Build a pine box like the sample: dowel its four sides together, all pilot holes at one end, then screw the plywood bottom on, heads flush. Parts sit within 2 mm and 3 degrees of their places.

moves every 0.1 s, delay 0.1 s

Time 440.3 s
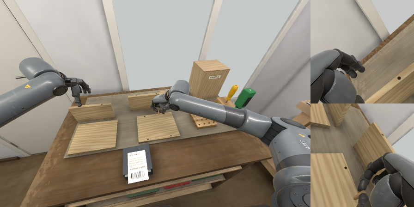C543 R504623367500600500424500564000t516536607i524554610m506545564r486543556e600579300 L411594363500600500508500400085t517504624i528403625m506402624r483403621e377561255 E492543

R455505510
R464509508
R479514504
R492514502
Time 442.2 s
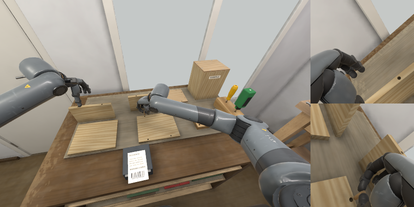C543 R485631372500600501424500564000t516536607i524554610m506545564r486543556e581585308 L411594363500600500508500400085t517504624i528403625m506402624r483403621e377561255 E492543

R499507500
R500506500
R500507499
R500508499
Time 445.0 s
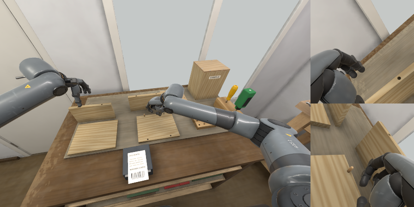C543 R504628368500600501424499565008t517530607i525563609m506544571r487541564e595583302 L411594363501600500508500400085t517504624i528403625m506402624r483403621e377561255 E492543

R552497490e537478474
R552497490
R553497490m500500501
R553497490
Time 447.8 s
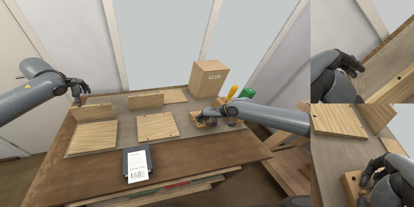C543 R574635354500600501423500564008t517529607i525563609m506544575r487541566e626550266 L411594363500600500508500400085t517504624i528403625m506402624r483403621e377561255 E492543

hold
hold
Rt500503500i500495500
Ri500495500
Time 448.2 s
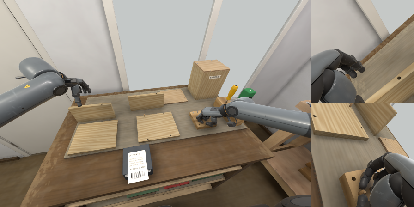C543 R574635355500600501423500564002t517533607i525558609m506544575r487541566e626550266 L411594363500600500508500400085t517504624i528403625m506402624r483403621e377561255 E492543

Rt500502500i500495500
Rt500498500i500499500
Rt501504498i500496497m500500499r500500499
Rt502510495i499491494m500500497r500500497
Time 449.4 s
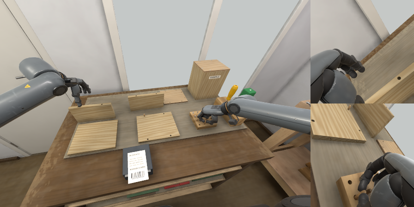C543 R573630355500600501424500564000t516536607i525554609m506544568r487541559e625547266 L411594363500600500508500400085t517504624i528403625m506402624r483403621e377561255 E492543

R491481497500499500500m500500497
R482488495499498500500
R469494492499497500500m500501498r500501499
R460499489500496500500
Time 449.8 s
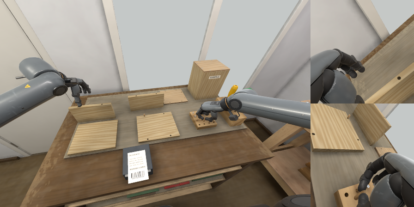C543 R568623353501600500422500563000t517536607i525554609m506544564r487542557e625543265 L411594363500600500508500400085t517504624i528403625m506402624r483403621e377561255 E492543

R454501487500496500500e500514509
R452501486500496500500
R451501486500495501500
R452502486500495501500
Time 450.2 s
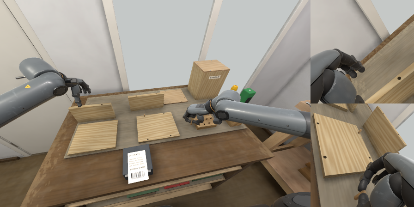C543 R548624348501600500419500558000t517536607i525554609m506545563r486543556e625550269 L411594363500600500508500400085t517504624i528403625m506402624r483403621e377561255 E492543

R451501487501495500500
R451501486501496500500
R451501486500496501500
R452501486500495500500
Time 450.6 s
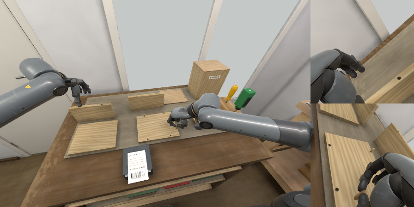C543 R527625341500600501415500552000t517536607i525554609m506545563r486543556e621564277 L411594363500600500508500400085t517504624i528403625m506402624r483403621e377561255 E492543

R451501486500495500500
R452501487500496500500
R452501487500496500500
R457502487500496500500
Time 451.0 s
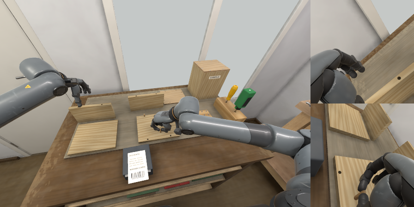C543 R506625336501600500412500547000t517536607i525554609m506545563r486543556e612578288 L411594363500600500508500400085t517504624i528403625m506402624r483403621e377561255 E492543

R464504489500496501500
R476507493
R489512497
R498511499
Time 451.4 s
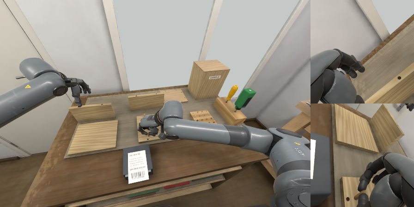C543 R493628332500600500410500543000t517536607i525554609m506545563r486543556e601586295 L411594363500600500508500400085t517504624i528403625m506402624r483403621e378561255 E492543

hold
hold
R500500500
hold
R499503500
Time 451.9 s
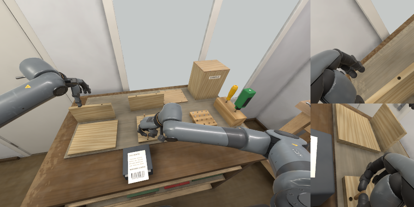C543 R492630332500600500410500543000t517536607i525554609m506545563r486543556e600587294 L411594363501600500508500400085t517504624i528403625m506402624r483403621e377561255 E492543

R498507499
R498509499
R499508499
R500507500
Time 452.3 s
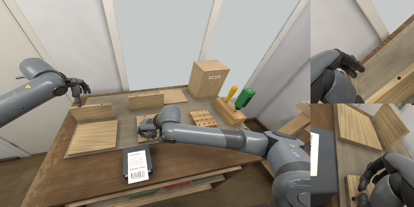C543 R492633332500600500410500543000t517536607i525554609m506545563r486543556e600589294 L411594363500600500508500400085t517504624i528403625m506402624r483403621e377561255 E492543

R500506500
R500507500
R500508500
R500511500t503507497i500493495
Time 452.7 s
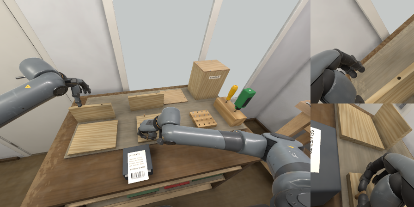C543 R491636332500600501410499543000t517535607i524553609m506545563r486543556e599590293 L411594363500600500508500400085t517504624i528403625m506402624r483403621e377561255 E492543

R500513500500500499500t503509496i500492495
R501512499t503510496i499491494
Rt503512495i499490494
R501504499t503513494i499488493
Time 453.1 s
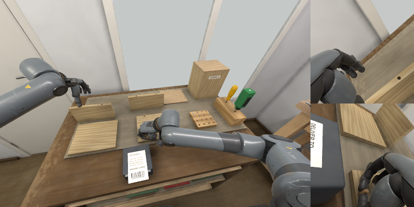C543 R491638332500600501410499543000t517535607i525553608m506545563r486543556e599592293 L411594363500600500508500400085t517504624i528403625m506402624r483403621e377561256 E492543

R501500499t503515494i499487492
R500499499
R500499499i499486491
Rt504514493i499486490
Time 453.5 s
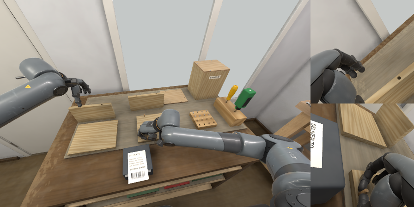C543 R492638332500600501410500543000t516536607i525554609m506545563r486543556e599591293 L411594363501600500508500400085t517504624i528403625m506402624r483403621e377561255 E492543

Rt504512494i499487491
Rt503508496i499490493
Rt503506497i500492495m500500499
Ri499493495
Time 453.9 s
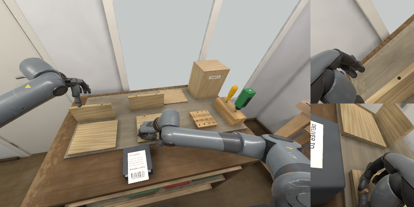C543 R492638332500600501410500543000t517536607i525554609m506545563r486543556e599591293 L411594363500600500508500400085t517504624i528403625m506402624r483403621e377561255 E492543

Rt502503498i500496497
R500499500t500501500i500499500m500500501
Rt499500500i500501500m500500501
Rt499499500i500502500
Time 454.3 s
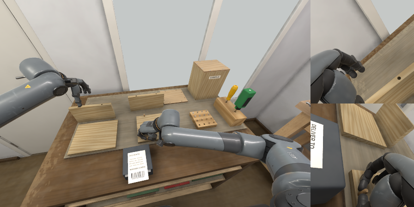C543 R492638332500600501410500543000t517535607i525554609m506545563r486543556e599591293 L411594363500600500508500400085t517504624i528403625m506402624r483403621e377561255 E492543

Rt500498500i500503500
Rt500497500i500503500
Rt501494500i501508500m500499503r500499503
Rt501496500i501506500m500499507r500498506
Rt501498500m500498507r500498507
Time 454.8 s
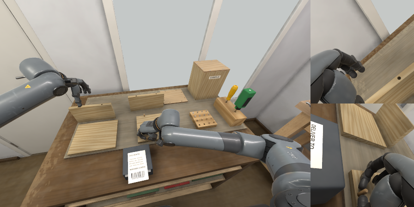C543 R492638332500600501410500543004t516531607i525559609m506545564r487542557e599591293 L411594363500600500508500400085t517504624i528403625m506402624r483403621e377561255 E492543

Rm500499507r500499506
R500497500m500500505r500500504
R500491500r500500503
R502486501e504490505
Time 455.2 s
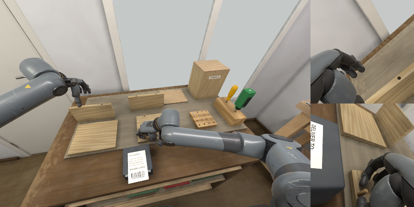C543 R492637332500600501410500543007t517529607i525563609m506543573r487540565e599591293 L411594363500600500508500400085t517504624i528403625m506402624r483403621e377561255 E492543

R506484501m500500501
R514486503500501500500
R526490507500503500500
R537494510500505500500
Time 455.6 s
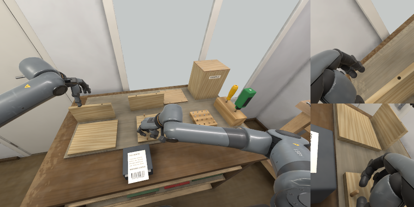C543 R495631332500600501410500543008t517529607i525563609m506544575r487540566e602586294 L411594363501600500508500400085t517504624i528403625m506402624r483403621e378561255 E492543

R544496512500506500500
R548497513499506500500
R549497513499506500500
R548497513500506500500
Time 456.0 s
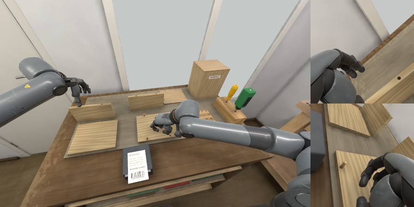C543 R512629337500600501414500550008t517529607i525563609m506544575r487540566e614577285 L411594363501600500508500400085t517504624i528403625m506402624r483403621e377561255 E492543

R548497513500507500500
R549497513500507500500
R549497514500506499500
R548497514500506499500
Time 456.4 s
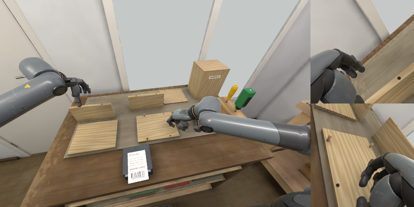C543 R533627343500600501419499559008t517529607i525563609m506544575r487540566e623563274 L411594363501600500508500400085t517504624i528403625m506402624r483403621e377561255 E492543

R548497514500506500500
R548497513500506500500
R549496513500506500500
R549497513500507500500
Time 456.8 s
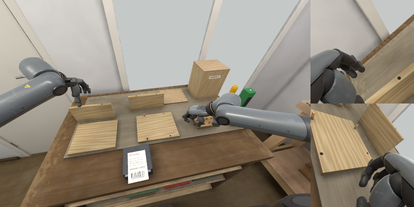C543 R554626349500600501424499566008t517529607i525563609m506544575r487540566e625549267 L411594363501600500508500400085t517504624i528403625m506402624r483403621e377561255 E492543

R548497513499507500500
R544498512499506499500
R536502510500504499500
R524508506500503500500
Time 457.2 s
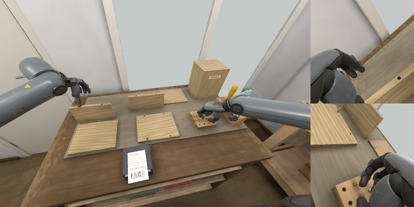C543 R575624355500600501431500573008t517529607i525563609m506544575r487540566e625540263 L411594363501600500508500400085t517504624i528403625m506402624r483403621e377561255 E492543

R511513503
R503514501
hold
hold
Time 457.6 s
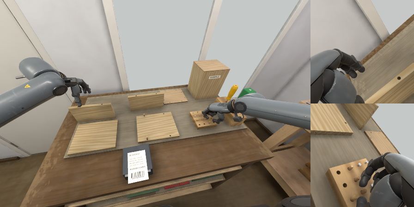C543 R581629356500600501433499574008t517529607i525563609m506544575r487540566e625542264 L411594363500600500508500400085t517504624i528403625m506402624r483403621e377561255 E492543

R499500499
hold
R500503500
R500508499
